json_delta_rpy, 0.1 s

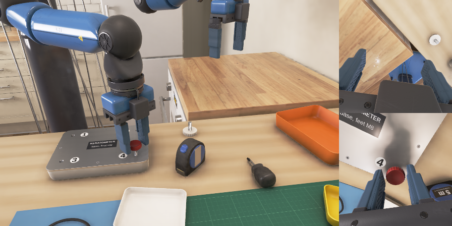R 593 -78 65, 0 0 -100, 1 100 0, 37. L 589 246 206, 0 0 -100, 0 -100 0, 94. Base. Camera 983 -314 371, -67 58 -47, 67 74 -4

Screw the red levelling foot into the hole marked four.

{"right": {"position": {"x": 0.5, "y": 0.2, "z": -0.5}, "rotation": {"roll": 0.0, "pitch": 0.0, "yaw": 11.7}}}
